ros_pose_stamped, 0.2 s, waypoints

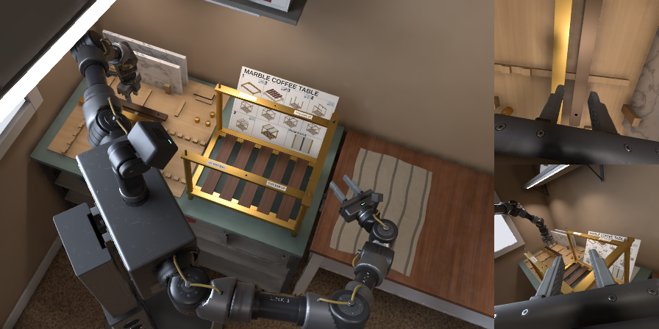R 626 -150 526, 1 99 -14, 100 -1 -1, 40. L 264 742 129, 0 3 -100, 83 56 2, 38. Base. Camera -25 -571 1849, 28 40 -87, 87 -49 5
right_pose: {position: {x: 0.6258, y: -0.1500, z: 0.5259}, orientation: {x: -0.537, y: -0.529, z: -0.465, w: 0.464}}
right_gripper: {position: 0.0395}
left_pose: {position: {x: 0.2636, y: 0.7422, z: 0.1294}, orientation: {x: -0.467, y: -0.884, z: -0.013, w: 0.009}}
left_gripper: {position: 0.0377}
base: {forward: 0.0000, left: 0.0000, turn_left: 0.000}

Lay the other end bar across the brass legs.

right_pose: {position: {x: 0.6259, y: -0.1499, z: 0.5258}, orientation: {x: -0.537, y: -0.529, z: -0.465, w: 0.464}}
left_pose: {position: {x: 0.2131, y: 0.7547, z: 0.1111}, orientation: {x: -0.432, y: -0.902, z: -0.006, w: 0.003}}
